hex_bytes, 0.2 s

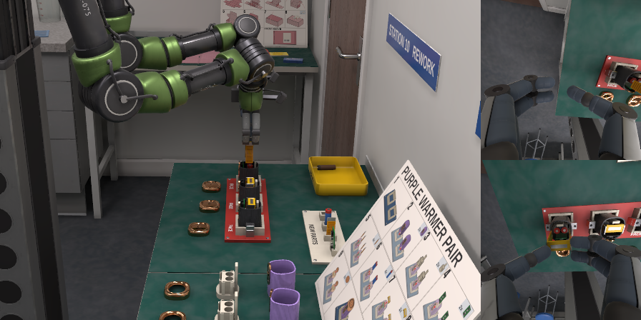R 30 572 1491, 0 100 3, 3 3 -100, 26, tips 0 -22 130, 12 21 131, -12 21 131. L 29 579 1669, 4 100 -2, 4 -2 -100, 17, tips 0 17 129, 12 -16 130, -12 -16 130. Base. Camera 706, 1 39 92, 100 -1 0

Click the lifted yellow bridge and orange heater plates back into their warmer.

80380483D800800800E93800800800800800800800800800800800800800800800DE9800800800800800800800800800800800800
